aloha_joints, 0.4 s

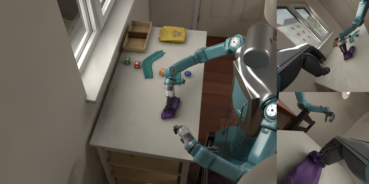R joints 42 37 -38 96 101 -48 -59, 528 -80 50, 16 53 -83, 24 80 55, 0, tips 15 38 124, 21 53 126, 4 51 127. L joints 53 44 -10 99 102 -79 -40, 540 222 232, 17 -47 -87, -30 81 -50, 27, tips 15 -26 124, 21 -67 125, 4 -68 125. Torso joints 205. Base. Camera 758 910 1423, -3 -64 -77, -99 12 -6
[0.918, 0.765, -0.168, 1.721, 1.783, -1.380, -0.693, 0.28, 0.015, -0.026, 0.124, 0.021, -0.067, 0.125, 0.004, -0.068, 0.125, 0.741, 0.644, -0.659, 1.673, 1.755, -0.835, -1.024, 0.00, 0.015, 0.038, 0.124, 0.021, 0.053, 0.126, 0.004, 0.051, 0.127, 0.205, 0.000, 0.000, 0.000]

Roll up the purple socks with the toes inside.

[0.919, 0.766, -0.168, 1.721, 1.783, -1.380, -0.692, 0.28, 0.015, -0.026, 0.124, 0.021, -0.067, 0.125, 0.004, -0.067, 0.125, 0.675, 0.636, -0.634, 1.648, 1.792, -0.787, -1.107, 0.00, 0.021, 0.077, 0.102, 0.019, 0.024, 0.110, 0.006, 0.034, 0.116, 0.205, 0.000, 0.000, 0.000]
